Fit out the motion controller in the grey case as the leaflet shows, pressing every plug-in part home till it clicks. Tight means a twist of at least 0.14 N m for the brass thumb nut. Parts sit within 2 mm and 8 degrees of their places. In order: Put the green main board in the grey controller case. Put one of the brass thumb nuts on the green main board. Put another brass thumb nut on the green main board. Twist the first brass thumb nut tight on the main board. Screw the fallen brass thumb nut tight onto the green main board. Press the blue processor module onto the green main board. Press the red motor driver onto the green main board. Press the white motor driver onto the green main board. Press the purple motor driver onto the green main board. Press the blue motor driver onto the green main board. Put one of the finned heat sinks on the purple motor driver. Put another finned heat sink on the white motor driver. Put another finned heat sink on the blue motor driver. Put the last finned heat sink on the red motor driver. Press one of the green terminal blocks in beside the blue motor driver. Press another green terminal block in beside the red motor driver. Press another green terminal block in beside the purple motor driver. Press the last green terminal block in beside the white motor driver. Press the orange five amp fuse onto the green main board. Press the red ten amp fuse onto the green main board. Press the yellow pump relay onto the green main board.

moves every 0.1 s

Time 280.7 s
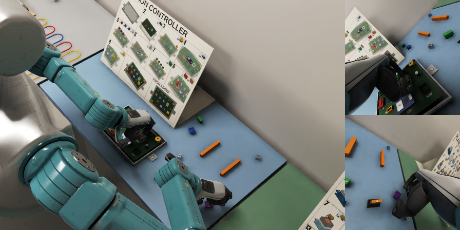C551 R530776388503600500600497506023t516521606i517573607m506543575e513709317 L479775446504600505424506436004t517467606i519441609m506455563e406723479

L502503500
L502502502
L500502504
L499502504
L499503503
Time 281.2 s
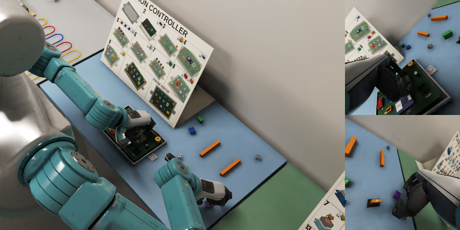C551 R530776388503600500600497506023t516521606i517573607m506543575e513709316 L480775446504600504423506436004t518467606i519442609m506455563e406723479

L500503502
hold
L500503502
hold
hold
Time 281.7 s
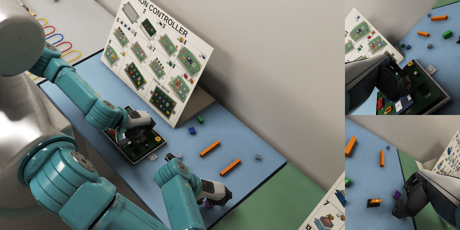C551 R530776388503600500600497506023t516521606i517573607m506543575e513709316 L480775446504600504424506436004t518467606i519442609m506455563e406723479

hold
hold
L499503501
L499502501
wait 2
L499502500
L500501501
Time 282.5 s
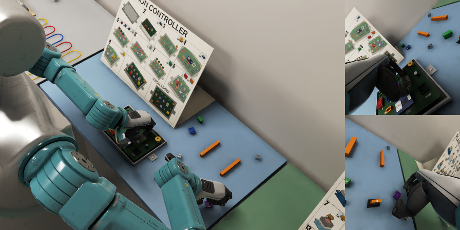C551 R530776388503600500600497506023t516521606i517573607m506543575e513709316 L480775446504600505424506436004t518467606i519441609m506455563e406723479

L500500501
L499501501
L500502500
hold
L500503500
